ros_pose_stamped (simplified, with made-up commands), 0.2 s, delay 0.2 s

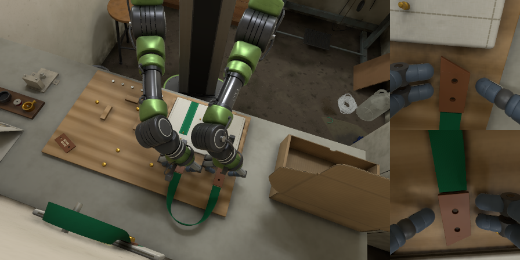R 654 -58 21, -1 1 -100, -26 -97 0, 40, tips 0 -29 130, 12 28 130, -12 28 130. L 659 86 21, 0 0 -100, 27 96 0, 41, tips 0 30 130, 12 -29 131, -12 -29 131. Base. Camera 913 -41 800, -46 3 -89, -6 100 7
right_pose: {position: {x: 0.6542, y: -0.0575, z: 0.0206}, orientation: {x: -0.992, y: 0.130, z: 0.004, w: 0.002}}
right_gripper: {position: 0.0402}
right_thumb: {thumb_x: 0.0000, thumb_y: -0.0291, thumb_z: 0.1296}
right_index: {index_x: 0.0115, index_y: 0.0282, index_z: 0.1305}
right_middle: {middle_x: -0.0115, middle_y: 0.0282, middle_z: 0.1305}
left_pose: {position: {x: 0.6587, y: 0.0863, z: 0.0212}, orientation: {x: -0.136, y: -0.991, z: -0.001, w: 0.002}}
left_gripper: {position: 0.0412}
left_thumb: {thumb_x: 0.0000, thumb_y: 0.0295, thumb_z: 0.1296}
left_index: {index_x: 0.0115, index_y: -0.0288, index_z: 0.1306}
left_middle: {middle_x: -0.0115, middle_y: -0.0288, middle_z: 0.1306}
base: {forward: 0.0000, left: 0.0000, turn_left: 0.000}

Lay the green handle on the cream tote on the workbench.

right_pose: {position: {x: 0.6545, y: -0.0579, z: 0.0146}, orientation: {x: -0.991, y: 0.130, z: 0.003, w: 0.003}}
right_gripper: {position: 0.0412}
right_thumb: {thumb_x: 0.0000, thumb_y: -0.0302, thumb_z: 0.1296}
right_index: {index_x: 0.0115, index_y: 0.0281, index_z: 0.1304}
right_middle: {middle_x: -0.0115, middle_y: 0.0281, middle_z: 0.1304}
left_pose: {position: {x: 0.6581, y: 0.0865, z: 0.0150}, orientation: {x: -0.136, y: -0.991, z: -0.001, w: 0.001}}
left_gripper: {position: 0.0406}
left_thumb: {thumb_x: 0.0000, thumb_y: 0.0292, thumb_z: 0.1296}
left_index: {index_x: 0.0115, index_y: -0.0290, index_z: 0.1306}
left_middle: {middle_x: -0.0115, middle_y: -0.0290, middle_z: 0.1306}
base: {forward: -0.0002, left: -0.0001, turn_left: 0.000}
